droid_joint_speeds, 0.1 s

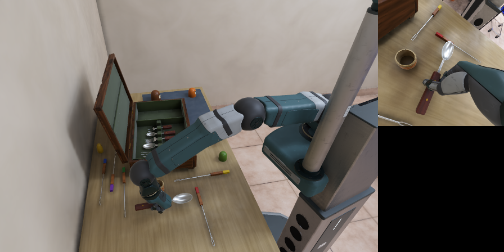R joints -85 72 45 72 -158, 142 648 44, 26 40 -88, -36 -80 -47, 0, tips 52 40 119, 21 48 120, 5 40 64. Torso joints 699. Base. Camera -370 748 842, 70 -34 -63, -43 -90 0

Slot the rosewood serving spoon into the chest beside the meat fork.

[0.00, -0.03, 0.00, 0.03, 0.00, 1.00, 0.000, 0.000, 0.000, 0.000, 0.000, 0.000, 0.000, 0.000, 0.000, 0.001, 0.000, 0.000, 0.00]
